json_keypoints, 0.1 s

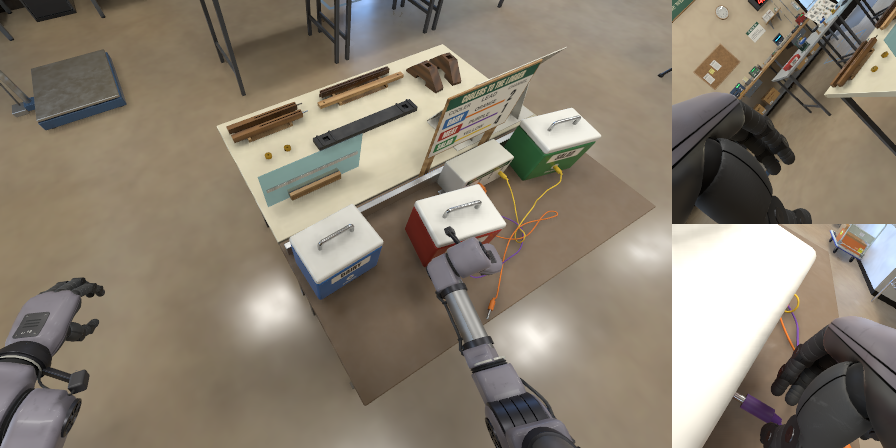R 453 -473 853, 12 1 -99, 5 -100 -1, 24, tips 15 27 124, 22 66 125, 5 67 125, -11 40 66, -27 38 59. L 490 394 1075, 38 8 -92, -92 17 -36, 40, tips 15 -19 124, 23 -75 126, 5 -74 125, -13 -75 122, -34 -75 110. Base. Head -15 60. Camera 225 -17 1659, 48 -13 -87, -26 -97 0
{"right": {"points": [438.7, -474.5, 972.4, 451.9, -450.9, 853.4, 454.2, -495.3, 853.2], "thumb": [14.9, 27.0, 124.1], "index": [22.2, 66.2, 125.1], "middle": [5.0, 66.7, 125.3], "ring": [-11.3, 39.7, 65.9], "little": [-27.1, 37.6, 59.0]}, "left": {"points": [444.8, 384.5, 1186.0, 462.6, 399.5, 1064.4, 517.8, 389.2, 1086.2], "thumb": [14.8, -19.1, 124.3], "index": [23.0, -74.5, 125.6], "middle": [5.0, -74.0, 125.3], "ring": [-13.2, -74.6, 121.8], "little": [-34.0, -75.2, 109.6]}, "base": [0.0, 0.0, 0.000], "head": [-0.261, 1.048]}

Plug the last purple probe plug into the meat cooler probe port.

{"right": {"points": [439.7, -474.2, 961.0, 453.2, -450.8, 842.0, 455.6, -495.3, 841.8], "thumb": [14.9, 26.6, 124.4], "index": [22.0, 66.3, 125.1], "middle": [5.0, 67.2, 125.5], "ring": [-11.3, 39.7, 66.1], "little": [-27.3, 37.8, 58.7]}, "left": {"points": [444.6, 384.6, 1185.8, 462.2, 399.4, 1064.2, 517.5, 389.1, 1085.9], "thumb": [15.1, -19.3, 124.2], "index": [23.2, -73.9, 125.8], "middle": [5.0, -73.7, 124.8], "ring": [-13.6, -74.3, 121.8], "little": [-34.3, -75.4, 109.5]}, "base": [0.1, 0.0, 0.000]}
